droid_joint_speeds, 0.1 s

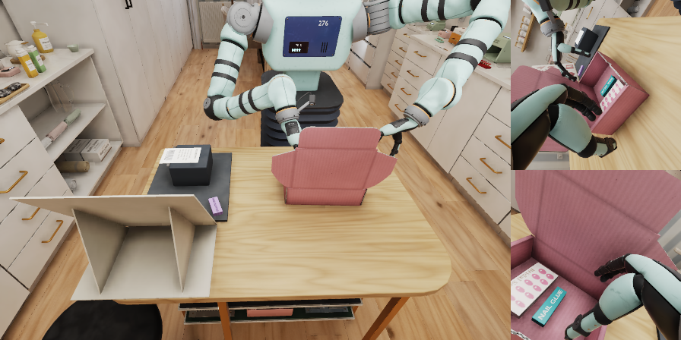R joints 34 24 -32 115 50 -103 92, 484 -64 109, 4 31 -95, 100 -5 3, 78, tips 13 -6 105, 18 84 106, 3 85 105. L joints 106 63 -127 105 -11 18 69, 482 163 118, 24 -6 -97, -4 100 -7, 38, tips 13 -14 104, 18 -64 105, 3 -65 105. Torso joints 278. Base. Camera 1079 -215 565, -77 2 -64, 3 100 0

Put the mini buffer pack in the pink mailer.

[-0.34, 0.56, 0.44, 0.32, 0.41, 0.21, -0.33, 0.04, 0.000, 0.000, 0.000, 0.000, 0.000, 0.000, 0.000, 0.000, 0.000, 0.00, 0.00, 0.00, 0.00, 0.00, 0.00, 0.00, 0.53, 0.000, 0.000, 0.000, 0.000, 0.000, 0.000, 0.000, 0.000, 0.000, 0.000, 0.000, 0.000, 0.00]
